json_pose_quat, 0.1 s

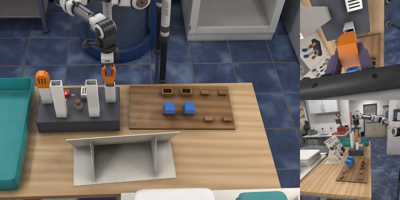R 684 -140 273, 0 1 -100, -100 1 0, 31. Base. Camera 1937 -79 1541, -65 6 -76, 6 100 3
{"arm": {"position": [0.684, -0.140, 0.273], "rotation": [0.006, -0.704, 0.710, 0.003], "gripper": 0.031}, "base": [0.000, 0.000, 0.000]}

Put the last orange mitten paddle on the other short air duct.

{"arm": {"position": [0.684, -0.140, 0.269], "gripper": 0.000}}
